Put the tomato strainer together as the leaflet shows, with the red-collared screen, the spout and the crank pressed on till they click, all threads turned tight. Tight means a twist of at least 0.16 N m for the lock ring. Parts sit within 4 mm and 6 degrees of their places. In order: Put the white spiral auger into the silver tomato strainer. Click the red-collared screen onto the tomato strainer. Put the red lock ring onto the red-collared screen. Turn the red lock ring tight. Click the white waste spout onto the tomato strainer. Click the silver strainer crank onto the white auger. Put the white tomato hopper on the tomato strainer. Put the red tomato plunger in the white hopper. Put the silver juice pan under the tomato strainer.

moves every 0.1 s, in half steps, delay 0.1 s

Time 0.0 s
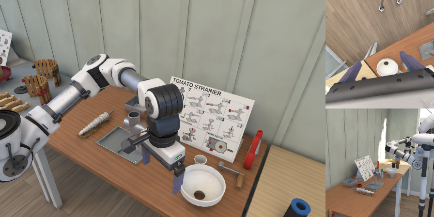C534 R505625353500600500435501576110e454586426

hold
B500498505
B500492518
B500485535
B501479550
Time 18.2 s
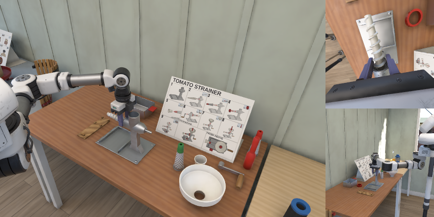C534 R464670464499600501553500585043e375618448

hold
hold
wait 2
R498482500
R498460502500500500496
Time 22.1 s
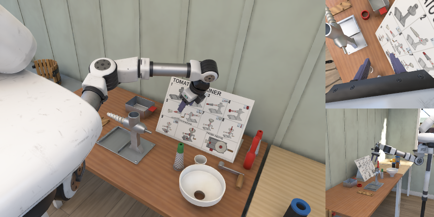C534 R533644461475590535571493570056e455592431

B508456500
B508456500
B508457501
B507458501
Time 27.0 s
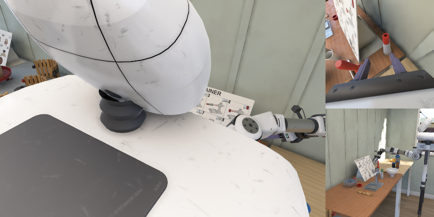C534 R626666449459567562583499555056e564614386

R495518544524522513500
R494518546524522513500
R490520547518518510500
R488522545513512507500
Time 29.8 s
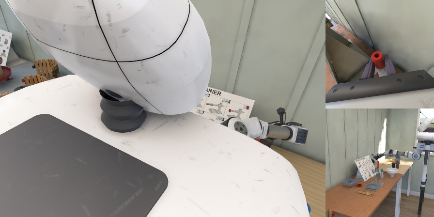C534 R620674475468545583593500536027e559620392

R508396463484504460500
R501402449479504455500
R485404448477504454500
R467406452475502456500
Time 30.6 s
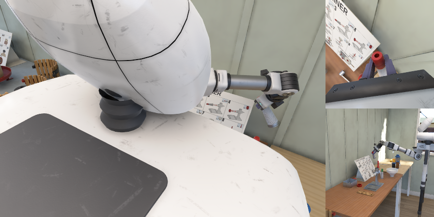C534 R608631457511577563580456540026e516589406

R405430496476498470500
R402438502477498473500
R405452506478498477500
R414464508481498482500
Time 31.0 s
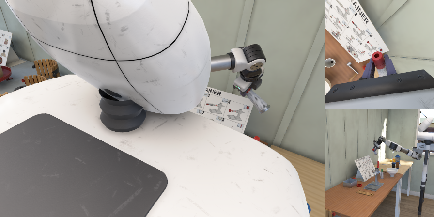C534 R588617456527582550569447549026e488587406

R437478507486500489500
R458488505491500492500
R479494504
R494498501498500500500
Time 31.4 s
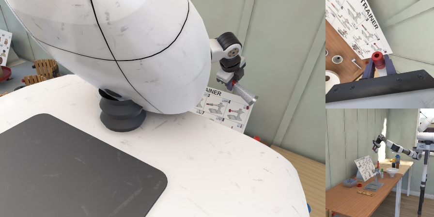C534 R575613458534584542564446554026e474590404

hold
hold
B500501500
B499505500
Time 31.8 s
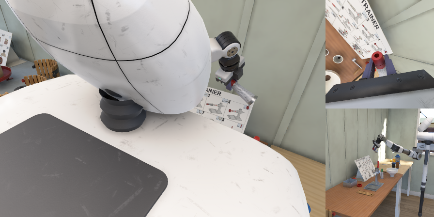C534 R575613458534584542565447555026e473590404

B497510500
B496515500
R498498502 B495520500
B494524500
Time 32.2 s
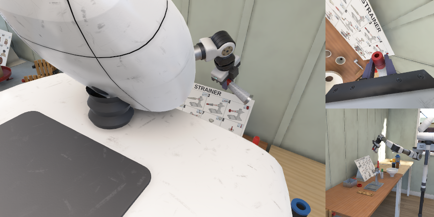C534 R570613459534584542565447555026e469590405

B492528500
B491532500
B491536500
B490538500
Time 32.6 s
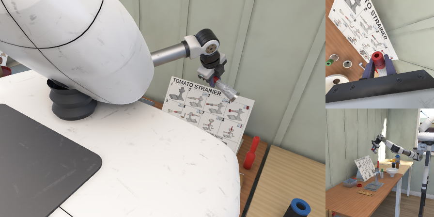C534 R559613462534584542565447555026e458590408

B489540500
B489541500
B489542500
B489542501
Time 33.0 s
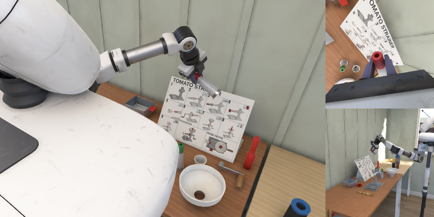C534 R540612468534584542565447555026e440590413

B489542501
B489541500
B490539500
B491536500
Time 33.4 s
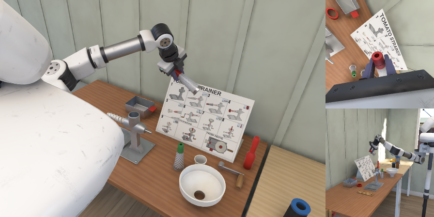C534 R521612474534584542565447555026e422590419

B491534500
B492531500
B493527500
B494522500
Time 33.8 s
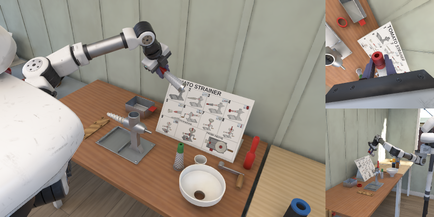C534 R507612478534584542565447555026e407590423

B495518500
B496513500
B498508500
hold
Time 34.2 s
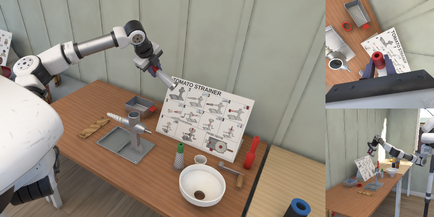C534 R500612480534584542565447555026e398590426

hold
hold
hold
hold
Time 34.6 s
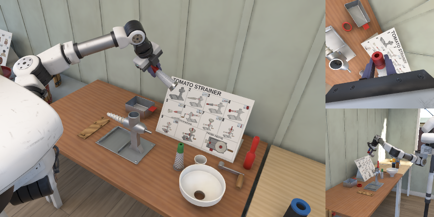C534 R500613480534584542565447555026e398590426

hold
hold
R476512507495500495500
R447526517490500492500
R423540526488498489500
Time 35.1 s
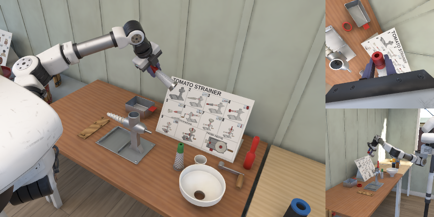C534 R498614481535584541564447555026e396591426

R409546532488498489500
R401548534488500489500
R398550536488500491500
R400550536490498492500
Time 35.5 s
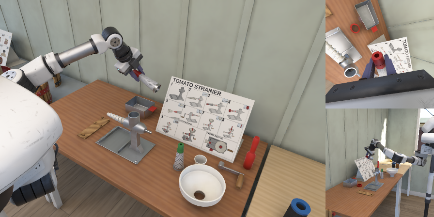C534 R479623488541585533559447561026e381602422

R401550534490498492500
R401550534490500492500
R401552534488500491500
R401552532488498491500
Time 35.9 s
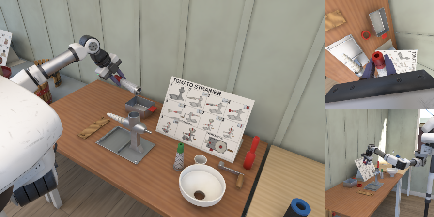C534 R459633494546584528556448565026e370614417

R402554530487498493500
R402558526487498493500
R404562518488498491500
R410570508488500491500
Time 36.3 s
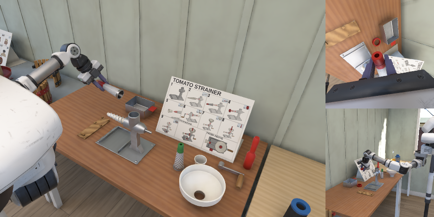C534 R438645501551584520552452570026e366622413

R421576495486500491500
R443574482487498493500
R465566470491500496500e483544474
R484548470495500497500e487540477
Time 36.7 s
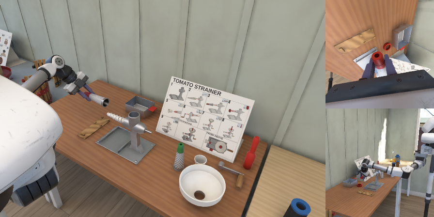C534 R418662502557581511548456576026e362632408

R495532476497500497500
R499514487498500500500
R499504496
hold
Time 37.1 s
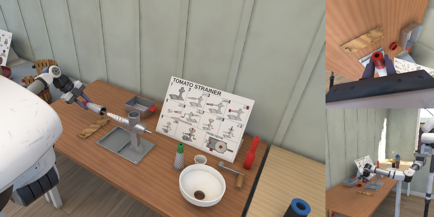C534 R416670497558581509547457577027e360638404

hold
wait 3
R511500494
R528500485
R545500473
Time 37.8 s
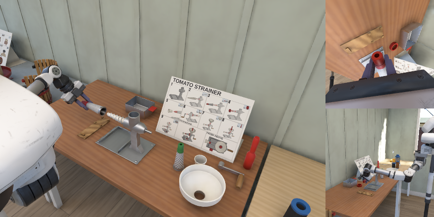C534 R416670496558581509547458577026e360638404

R558498465
R563498462
R559500463
R552500468
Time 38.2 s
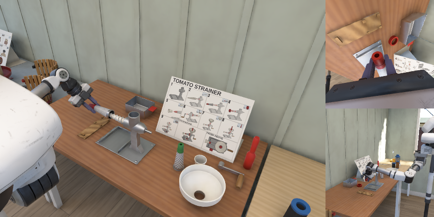C534 R427670490558581509547457577026e358640402

R545498473
R533498480
R521500488
R509500494
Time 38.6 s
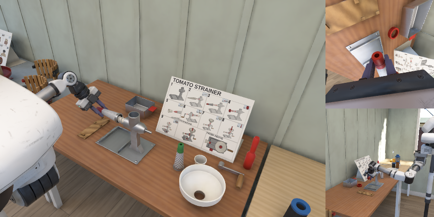C534 R438670483558581509547458577027e358641401

R503500497
hold
hold
hold
R504500499
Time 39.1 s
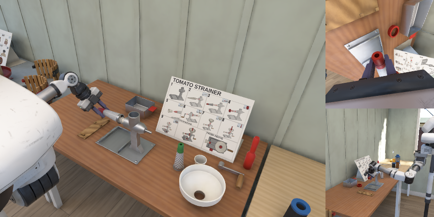C534 R439670482558581509547458577027e358641401

R507500495
R509500494
R509500494
R509500494
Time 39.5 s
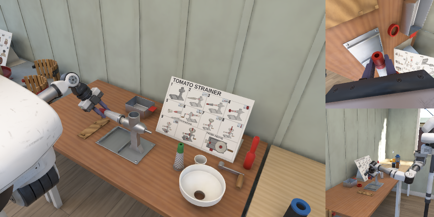C534 R441670481558581509547458577027e358641401

R509500496
R509498496
R509498494
R509500494
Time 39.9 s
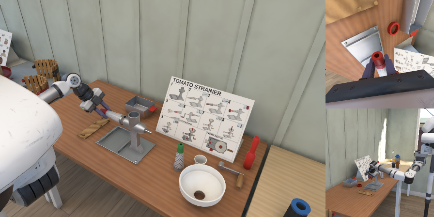C534 R443670480558581509547458577027e358641401

R508500493
R509500494
R509498496
R509498496
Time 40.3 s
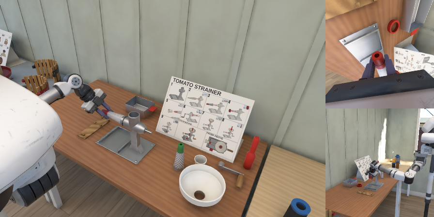C534 R445670479558581509547458577027e358641401

R508500493
R509500494
R509500494
R514500493
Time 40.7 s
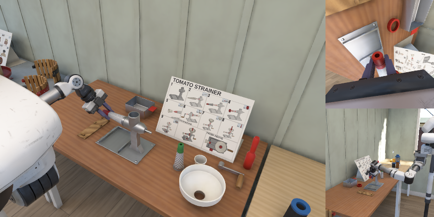C534 R446670478558581509547458577027e358641401

R517500489
R521500488
R523500487
R500498500500500500500 B500500500
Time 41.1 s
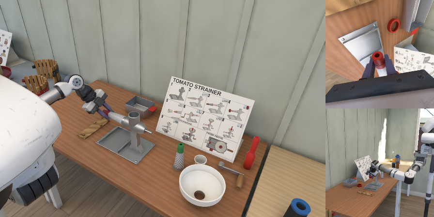C534 R446670478557581510547458578027e358641401

R500498500
hold
hold
hold
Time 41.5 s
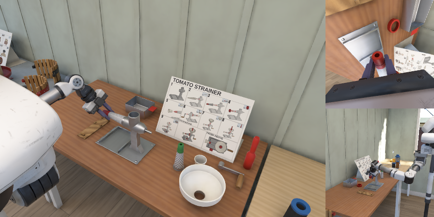C534 R446670478557581510547458577027e358641401

R502498498500500500527
hold
hold
hold
hold
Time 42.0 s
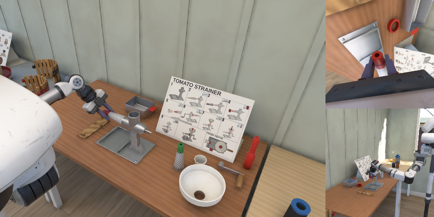C534 R446670478557581510547458577036e358641401

hold
hold
hold
hold
R488484499
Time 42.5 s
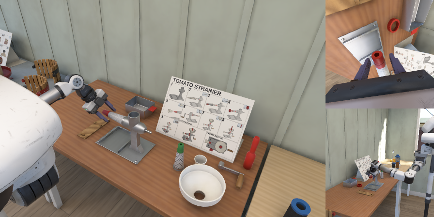C534 R446670478557581510547458577054e358641401

R476470497500502500530
R469464500506508499500
R468470505515518499500
R462490523527532500500
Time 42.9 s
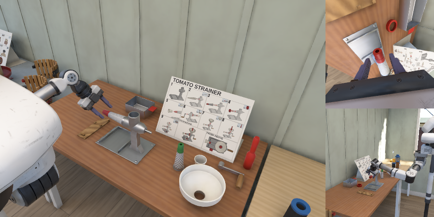C534 R441664478558581510550455574055e356639400

R459512540535542499500
R461526551539546498500
R464528556541548501500
R468528556543546501500
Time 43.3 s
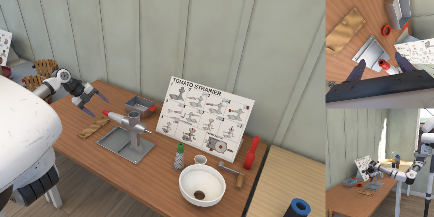C534 R432667487562577512568439540084e357642400

R474528554545546501500
R483530552545544501500
R492530547545544501500
R501528543546544504500
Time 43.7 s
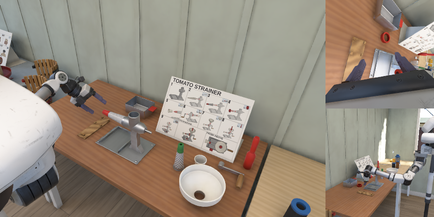C534 R428672497566574514575434500084e362646404

R510526539546544504500
R520526533546542504500
R529526527546542504500
R539524520548540504500
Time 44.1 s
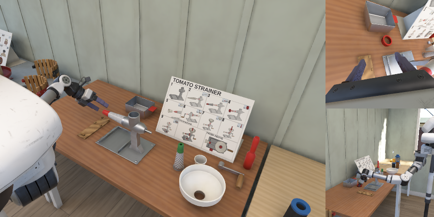C534 R430679506570570517567446449084e368650408

R548524514548540504500
R556524506548540504500
R562522499548538504500
R561522491544534503500
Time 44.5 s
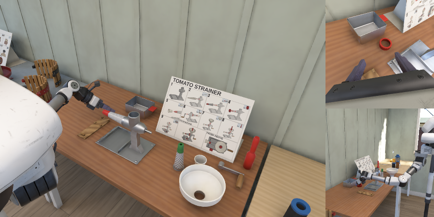C534 R441684509573565520547473416084e374655410

R554518487538528504500
R538514486528520504500
R523510489518514502500
R509506494
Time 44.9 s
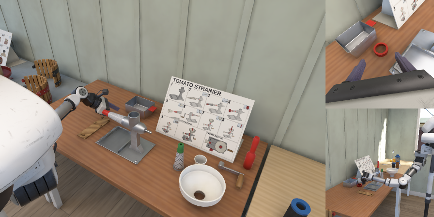C534 R452688506575562522529498404084e377661408

R504502499502502500500
R500500500
hold
hold
hold
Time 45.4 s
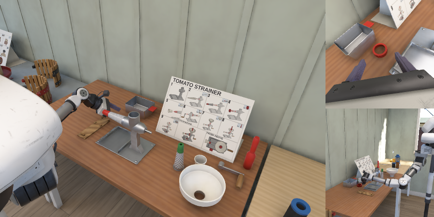C534 R452688506576562522528500404084e377662408

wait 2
R520514504
R539530510
R550540513
R550542515502500498500
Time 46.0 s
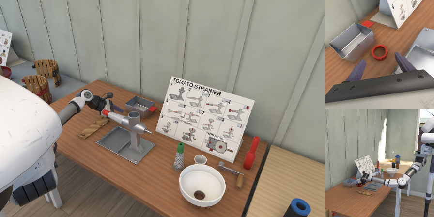C534 R458692507576562521528500404084e380663409

R546536514
R537530510
R525522507
R515514505
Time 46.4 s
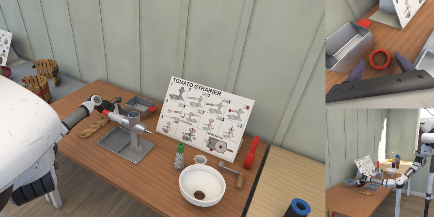C534 R467700509576561522527500404084e387665413

R508504502
hold
R500500500
R500500500500500500460
R500500500500500500460
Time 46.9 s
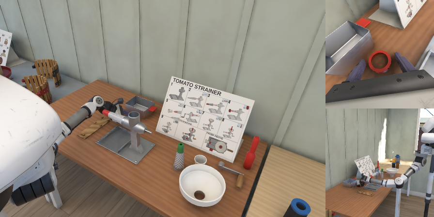C534 R469701510576561522527500404084e388665413

R500500500500500500460
R500500500500500500460
R500500500500500500460
R500500500500500500490
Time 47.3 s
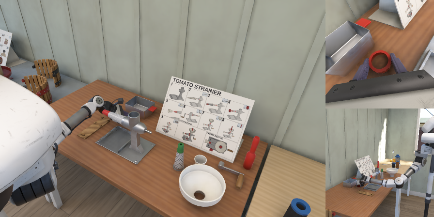C534 R469701510576561522527500404058e388665413

R500500500500500500490
R500500500500500500490
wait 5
R500480500
R498462502496498501500
R481462504480490500500
R466470505460482498500
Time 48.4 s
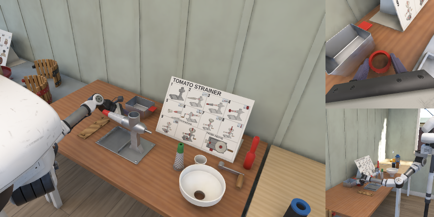C534 R468697510576562522528499404058e387663414

R454476505449476497500
R450476504447474499500
R447476501445472500500
R449476499444472502500
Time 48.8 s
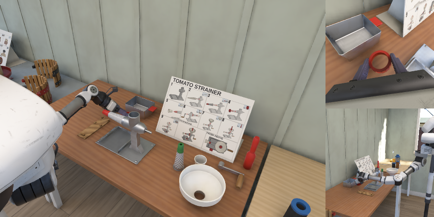C534 R459691511574566512543467416058e386655418

R450476495446472505500
R453476492445472509500
R455476488447470511500
R458476487448468512500
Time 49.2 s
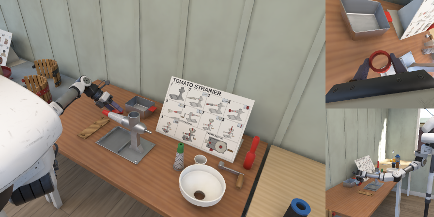C534 R448686510570571499560439448058e387646422

R458476485448468512500
R463476480448468513500
R468476477449468518500
R470476475451468518500
